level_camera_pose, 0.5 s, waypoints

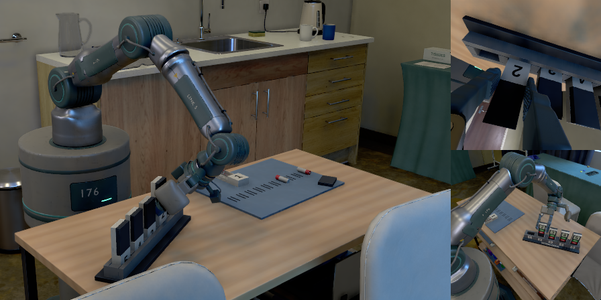R -148 610 1352, -67 71 24, -32 1 -95, 46. Base. Camera 697, 1 32 95, 100 -2 0
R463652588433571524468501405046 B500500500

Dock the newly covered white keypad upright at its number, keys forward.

R463656588433571524468501405043
